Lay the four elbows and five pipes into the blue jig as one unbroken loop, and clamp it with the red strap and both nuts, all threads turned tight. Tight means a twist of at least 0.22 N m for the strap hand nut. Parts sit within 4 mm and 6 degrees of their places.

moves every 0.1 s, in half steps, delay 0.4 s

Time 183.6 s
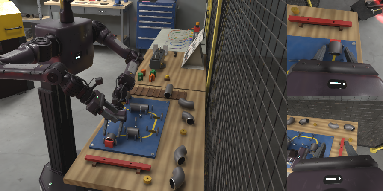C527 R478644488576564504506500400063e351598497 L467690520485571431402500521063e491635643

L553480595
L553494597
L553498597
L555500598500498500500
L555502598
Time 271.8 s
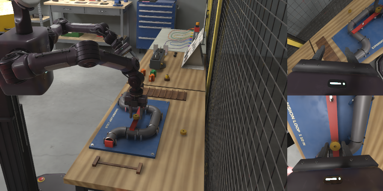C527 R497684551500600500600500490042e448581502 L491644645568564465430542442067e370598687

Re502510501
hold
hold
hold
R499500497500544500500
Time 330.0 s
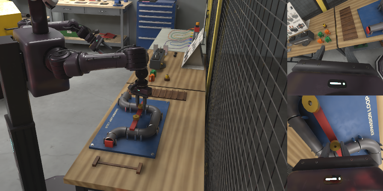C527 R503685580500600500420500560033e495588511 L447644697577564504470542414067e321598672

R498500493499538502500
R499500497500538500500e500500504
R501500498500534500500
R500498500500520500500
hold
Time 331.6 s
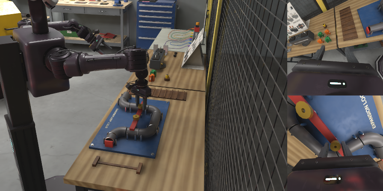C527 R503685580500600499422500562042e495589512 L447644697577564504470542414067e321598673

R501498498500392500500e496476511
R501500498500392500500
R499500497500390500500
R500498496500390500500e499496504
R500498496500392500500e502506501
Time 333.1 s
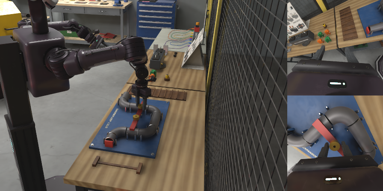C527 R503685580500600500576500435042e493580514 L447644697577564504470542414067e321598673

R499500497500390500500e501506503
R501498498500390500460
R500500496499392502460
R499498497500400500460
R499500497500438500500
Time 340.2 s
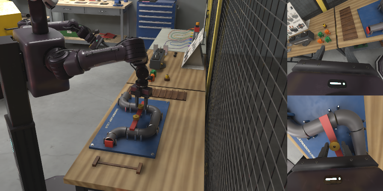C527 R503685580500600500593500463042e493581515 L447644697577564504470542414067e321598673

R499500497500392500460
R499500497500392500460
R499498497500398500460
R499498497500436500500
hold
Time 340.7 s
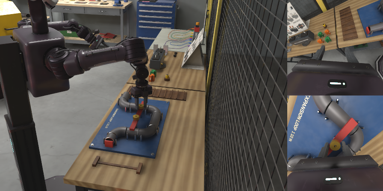C527 R503685580500600500580501561042e493581515 L447644697577564504470542414067e321598673

R498498495500498500490
R498498495500500500490
R498498495500500500490
hold
hold
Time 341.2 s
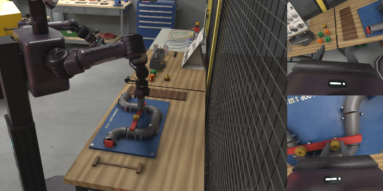C527 R503685580500600500532500595033e493577516 L447644697577564504470542414067e321598673

R498500495500546500500
R498500495500592500500
R500500496500610500500e506522496
R500500496500612500500
R500500496500610500500
R500500496500608500500
R500500496500610500500
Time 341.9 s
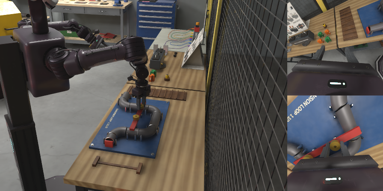C527 R503685580500600500569500572033e493580515 L447644697577564504470542414067e321598672

R501500496500610500500e503518497
R501500496500610500500
R501500496500610500500
R501500496500608500500
R502500494500608500500e500502506
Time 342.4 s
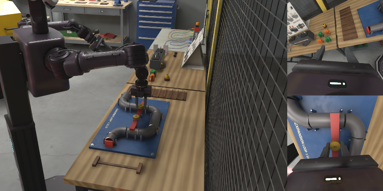C527 R503685580500600500597500477033e495586513 L447644697577564504470542414067e321598673

R504500495500610500500
R504500495500610500500e500502506
R504500495500610500500e499492508
R504500495500610500500
R503500493498610499500e500502504
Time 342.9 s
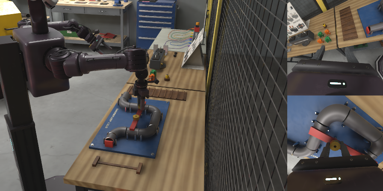C527 R503685580500600500530500405033e495590511 L447644697577564504470542414067e321598673

R503500493498610499500e500498506
R503500493498610499500e500500504
R503500493498610499500e500496504
R503500493500608500500e500504504
R501500492500608500500e500500506
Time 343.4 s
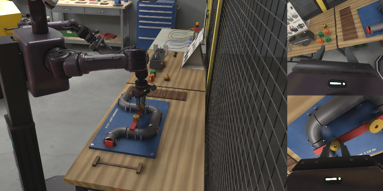C527 R503685581500600501433500426033e495590511 L447644697577564504470542414067e321598673

R501500492499610502500e500498506
R501500492499610502500e500506504
R501500492499612502500e500500506
R499500497500500500500e500500504
hold
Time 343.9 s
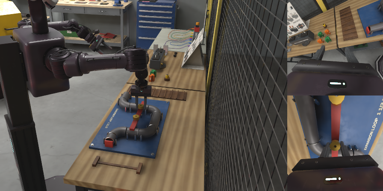C527 R503685581500600501402500520033e495590511 L447644697577564504470542414067e321598673

hold
hold
hold
R501500498501502498500
R501500498501520498500
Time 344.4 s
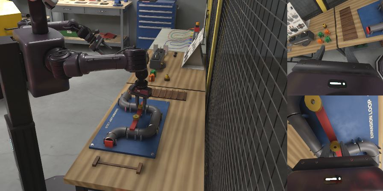C527 R503685580500600500413500549032e495590511 L447643697577564504470542414067e321598673

R501500498500542500500e500496506
R501498498500554500500e499490508
R501498498501556498500
R501498498501554498500
R501498498500552500500
R501498498500534500500
hold
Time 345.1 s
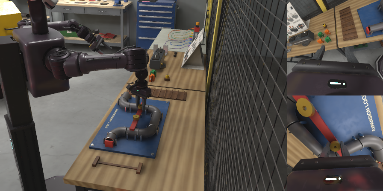C527 R503685580500600500427500569032e495589512 L447644697577564504470542414067e321598673

hold
R500498496500504500515
hold
hold
hold
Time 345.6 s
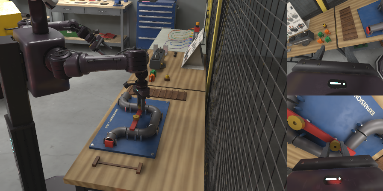C527 R503685580500600500454500589033e495591511 L447644697577564504470542414067e321598673

hold
hold
hold
hold
R499482497
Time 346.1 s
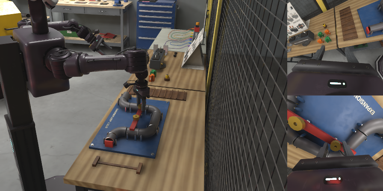C527 R503685580500600500455500589048e495591511 L447644697577564504470542414067e321598673

R499460497503500499500
R500438500510500491500e493462478
R499424497515500482500e488446463
R499426497520500476500e486458452
R499438497522500472500e488478448
R501446498523500473500e487490450
R503450499523500473500
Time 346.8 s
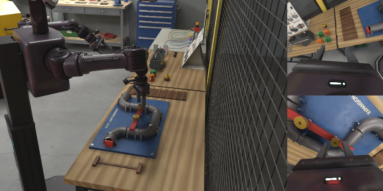C527 R503678580503600503455499589048e494587508 L447644697577564504470542414067e321598673

R501454498524500471500
R500454500524500471500
R499454497523500473500
R499454497523500473500
R499456497523500473500
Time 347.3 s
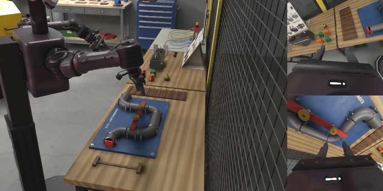C527 R503661580528593522454493589048e490580493 L447644697577564504470542414067e321598673

R499460497520500476500
R501470498513500482500
R501482498508500490500
R499492497504500495500
hold
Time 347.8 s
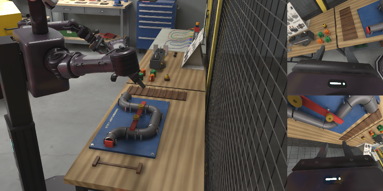C527 R503648581551575541451486586048e486582481 L447644697577564504470542414067e321598673

hold
hold
hold
hold
hold
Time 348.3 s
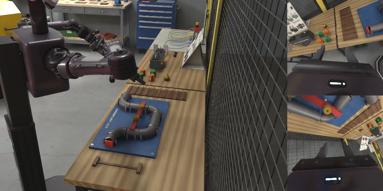C527 R503644581558567546450485585048e485583478 L447644697577564504470542414067e321598673

hold
hold
hold
hold
hold
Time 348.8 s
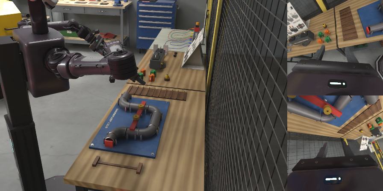C527 R503644580558567546450485585048e485583478 L447644697577564504470542414067e321598673

hold
hold
hold
hold
hold
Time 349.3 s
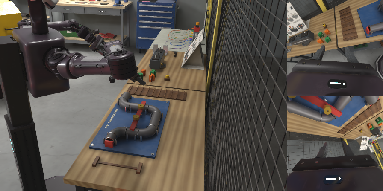C527 R503644580558567546450485585048e485583478 L447644697577564504470542414067e321598673

done
